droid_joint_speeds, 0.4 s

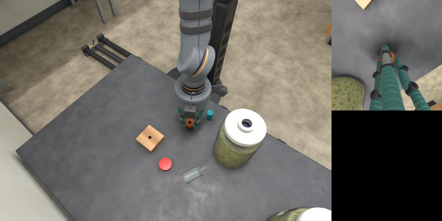R joints -18 -27 62 101 -6 19 41, 475 313 28, 1 0 -100, -1 -100 0, 30. Torso joints 805. Camera 772 501 675, -37 -37 -85, -64 77 -6

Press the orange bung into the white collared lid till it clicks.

[-0.02, 0.00, -0.49, 0.12, -0.10, 0.42, -0.10, 0.85, 0.000]
